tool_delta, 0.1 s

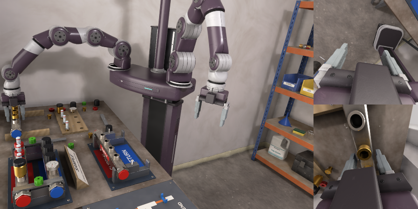R -632 547 1055, 0 100 -1, -87 0 -49, 53. L 245 373 856, 0 100 0, -86 0 51, 94. Base. Camera 600, 4 36 93, 100 -10 0

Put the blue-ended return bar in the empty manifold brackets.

R499500500500500500460 L500500500 B500500500
